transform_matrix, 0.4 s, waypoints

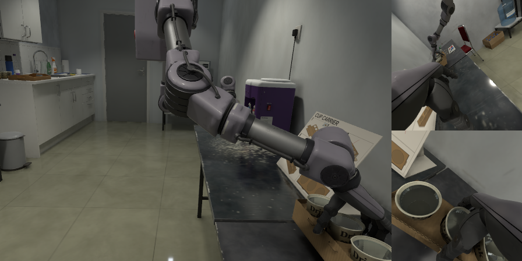R 426 -572 838, -12 0 -99, 99 -4 -12, 95, tips 21 -14 122, 25 97 124, 5 96 124, -15 95 119, -44 121 87. L 301 83 923, 0 -14 -99, 3 99 -14, 71, tips 15 12 123, 26 -105 125, 5 -44 74, -11 -40 66, -27 -37 59. Base. Camera 17 -1037 1192, 12 96 -25, 99 -11 5
right matrix: 0.035 0.992 -0.121 0.426 0.999 -0.035 0.003 -0.572 -0.002 -0.121 -0.993 0.838; gripper: 0.095; thumb: 0.021 -0.014 0.122; index: 0.025 0.097 0.124; middle: 0.005 0.096 0.124; ring: -0.015 0.095 0.119; little: -0.044 0.121 0.087
left matrix: -1.000 0.028 -0.002 0.301 0.028 0.989 -0.142 0.083 -0.002 -0.142 -0.990 0.923; gripper: 0.071; thumb: 0.015 0.012 0.123; index: 0.026 -0.105 0.125; middle: 0.005 -0.044 0.074; ring: -0.011 -0.040 0.066; little: -0.027 -0.037 0.059
base: 0.000 0.000 0.000

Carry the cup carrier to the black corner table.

right matrix: 0.028 0.992 -0.124 0.426 1.000 -0.027 0.005 -0.572 0.001 -0.124 -0.992 0.836; gripper: 0.080; thumb: 0.020 -0.002 0.126; index: 0.025 0.093 0.124; middle: 0.005 0.089 0.124; ring: -0.015 0.088 0.119; little: -0.044 0.121 0.086
left matrix: -0.999 0.036 -0.003 0.300 0.036 0.989 -0.142 0.082 -0.002 -0.142 -0.990 0.924; index: 0.026 -0.104 0.125; middle: 0.005 -0.044 0.073; ring: -0.012 -0.040 0.066
base: 0.000 -0.001 0.000
